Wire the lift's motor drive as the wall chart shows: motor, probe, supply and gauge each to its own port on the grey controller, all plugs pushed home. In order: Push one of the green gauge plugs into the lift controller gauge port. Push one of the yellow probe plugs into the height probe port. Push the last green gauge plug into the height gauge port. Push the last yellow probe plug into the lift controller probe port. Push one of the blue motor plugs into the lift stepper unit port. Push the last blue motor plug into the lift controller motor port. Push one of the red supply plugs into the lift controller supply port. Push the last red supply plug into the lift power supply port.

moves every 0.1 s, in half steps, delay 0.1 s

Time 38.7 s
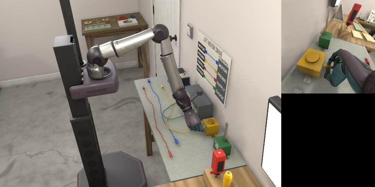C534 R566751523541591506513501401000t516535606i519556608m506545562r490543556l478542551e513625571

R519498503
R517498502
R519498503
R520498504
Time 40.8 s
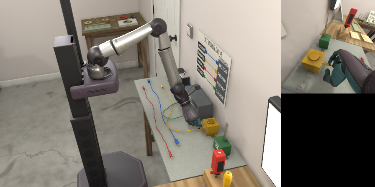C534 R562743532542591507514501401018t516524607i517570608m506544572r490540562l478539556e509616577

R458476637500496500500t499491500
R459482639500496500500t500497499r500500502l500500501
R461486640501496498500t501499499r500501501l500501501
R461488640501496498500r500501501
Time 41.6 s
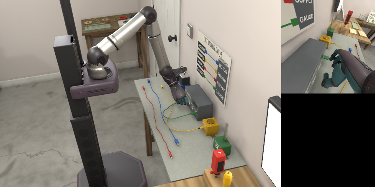C534 R551739576542590508518501402030t516516607i516578608m506543574r490540566l478539559e498609600

R466500643500496500500
R466502643500496500500
R467504641501496498500
R469506642501496498500
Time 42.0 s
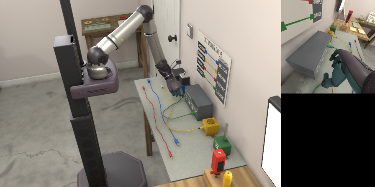C534 R546739599542590509520500402030t516516607i516578608m506543574r490540566l478539559e493610609

R471508643501496498500
R471510643500496500500e478536554
R473512642500496500500
R473514642501496498500
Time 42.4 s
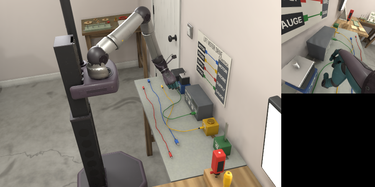C534 R542740622543590510522500402030t516516607i516578608m506543574r490540566l478539559e490615617

R475518643501496498500
R476520642501496498500
R479524641501496498500
R480528639501494498500
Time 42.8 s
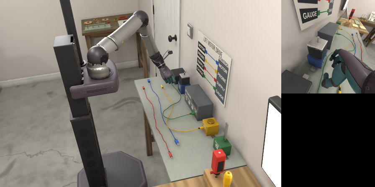C534 R539744645543590510524500403030t516516607i516578608m506543574r490540566l478539559e487624625

R482534634e467590553
R484538623501494498500
R487542600
R492540570
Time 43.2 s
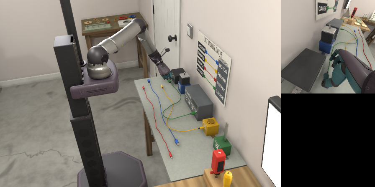C534 R536749665543589511527499404030t516516607i516578608m506543574r490540566l478539559e482638632

R495530538
R498516517
hold
hold
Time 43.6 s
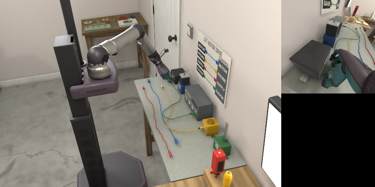C534 R536753670544589512527500404030t516516607i516578608m506543574r490540566l478539559e480645634

R498498499
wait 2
R501504498502502501500
R503512499502504501500
R503522499
R503526499
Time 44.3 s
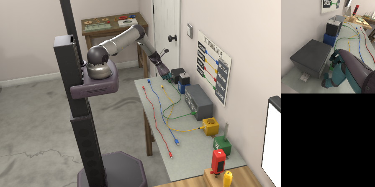C534 R536755671543589512526500403030t516516607i516578608m506543574r490540566l478539559e480647634

R499526497
R496522498
R489514494500488500500
R480508491500476500500
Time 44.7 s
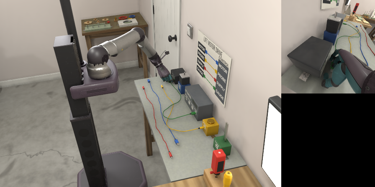C534 R537759671543589512525500403030t516516607i516578608m506543574r490540566l478539559e480651634

R469500486500464500500
R460498481500456500500
R457498479500452500500
R455498478500448500500e470440513
